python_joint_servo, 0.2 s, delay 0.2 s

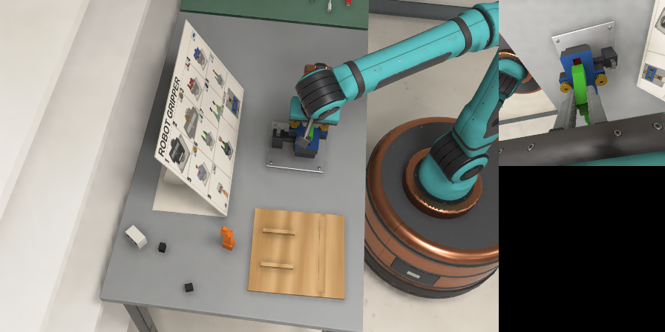R joints -4 -3 100 -18 93 120, 595 -35 1000, -16 -33 -93, 90 -44 0, 17. Camera 1012 660 2082, -18 -49 -85, -95 32 2
arm.servo_j([-0.066, -0.044, 1.744, -0.322, 1.626, 2.102])
arm.gripper.move(0.017)

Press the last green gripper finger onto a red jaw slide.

arm.servo_j([-0.065, -0.044, 1.762, -0.322, 1.609, 2.107])
arm.gripper.move(0.000)
